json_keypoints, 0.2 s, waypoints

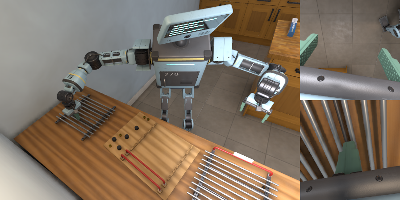R 366 -700 863, 0 0 -100, 89 -45 0, 0. L 398 402 980, 0 0 -100, -64 -76 0, 110. Base. Camera 1048 -58 1754, -69 -12 -71, -9 99 -8
{"right": {"points": [365.7, -700.0, 982.9, 357.2, -695.7, 862.9, 375.0, -704.7, 862.9]}, "left": {"points": [398.8, 402.5, 1100.0, 356.4, 352.5, 980.4, 440.2, 451.9, 979.7]}, "base": [0.0, 0.0, 0.000]}

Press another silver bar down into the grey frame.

{"right": {"points": [371.6, -702.5, 959.9, 363.0, -698.4, 839.9, 380.8, -707.5, 839.9]}, "left": {"points": [399.6, 402.3, 1099.7, 357.1, 352.3, 980.1, 440.9, 451.7, 979.4]}, "base": [0.0, 0.1, -0.001]}
